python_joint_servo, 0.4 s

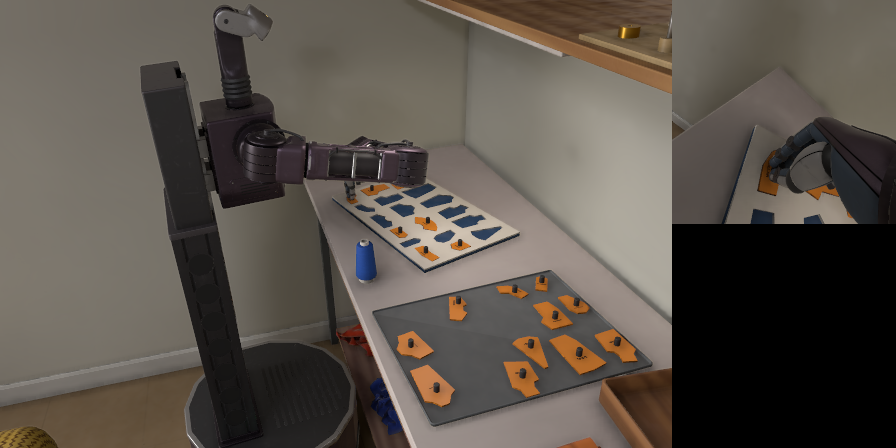R joints 80 14 -103 113 58 -45 27, 346 144 28, 0 2 -100, 13 99 2, 2, tips 13 32 105, 20 44 106, 5 48 106, -8 37 47, -18 35 42. Torso joints 569. Base. Camera -91 -1298 782, 22 84 -49, 95 -30 -8
arm.servo_j([1.391, 0.252, -1.802, 1.978, 1.014, -0.778, 0.470])
arm.gripper.move(0.002)
arm.move_thumb(0.013, 0.032, 0.105)
arm.move_index(0.020, 0.044, 0.106)
arm.move_middle(0.005, 0.048, 0.106)
arm.move_ring(-0.008, 0.037, 0.047)
arm.move_little(-0.018, 0.035, 0.042)
torso.move(0.569)
base.move(0.000, 0.000, 0.000)

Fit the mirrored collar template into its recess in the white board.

arm.servo_j([1.385, 0.253, -1.804, 1.978, 1.008, -0.778, 0.471])
arm.gripper.move(0.006)
arm.move_thumb(0.013, 0.028, 0.105)
arm.move_index(0.020, 0.047, 0.106)
arm.move_middle(0.005, 0.053, 0.106)
